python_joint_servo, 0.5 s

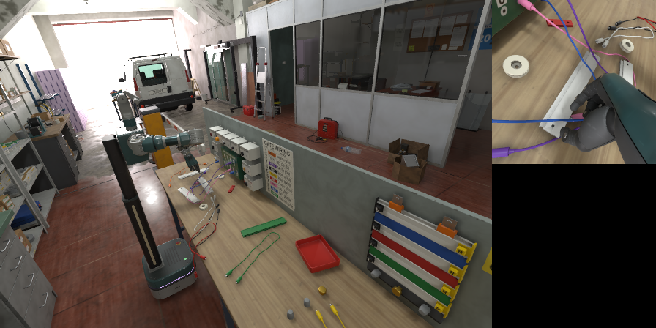R joints 90 20 -116 119 -109 96 15, 408 -43 959, 21 17 -96, 4 -98 -17, 16, tips 15 25 125, 15 69 125, 6 44 74, -10 41 66, -22 40 59. Torso joints 796. Base. Camera 1 -1700 1763, 40 81 -44, 86 -49 -11
arm.servo_j([1.577, 0.346, -2.028, 2.075, -1.894, 1.680, 0.267])
arm.gripper.move(0.016)
arm.move_thumb(0.015, 0.025, 0.125)
arm.move_index(0.015, 0.069, 0.125)
arm.move_middle(0.006, 0.044, 0.074)
arm.move_ring(-0.010, 0.041, 0.066)
arm.move_little(-0.022, 0.040, 0.059)
torso.move(0.796)
base.move(0.000, 0.000, 0.000)

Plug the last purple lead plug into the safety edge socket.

arm.servo_j([1.529, 0.150, -2.228, 2.079, -2.373, 1.688, 0.355])
arm.gripper.move(0.017)
arm.move_thumb(0.015, 0.025, 0.124)
arm.move_index(0.015, 0.068, 0.125)
arm.move_middle(0.006, 0.044, 0.073)
arm.move_little(-0.021, 0.040, 0.059)
